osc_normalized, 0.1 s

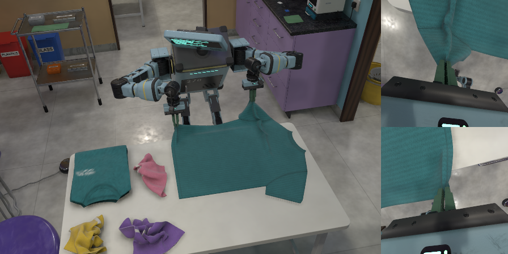R 504 -220 868, 20 0 -98, -2 -100 0, 5. L 430 233 906, 19 0 -98, -1 -100 0, 4. Base. Camera 2050 -341 2172, -75 10 -65, 17 98 -5

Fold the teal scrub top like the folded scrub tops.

[0.037, 0.000, 0.024, 0.001, 0.027, -0.001, 0.87, 0.067, 0.000, 0.055, 0.000, 0.015, 0.000, 1.00, 0.000, 0.000, 0.000]
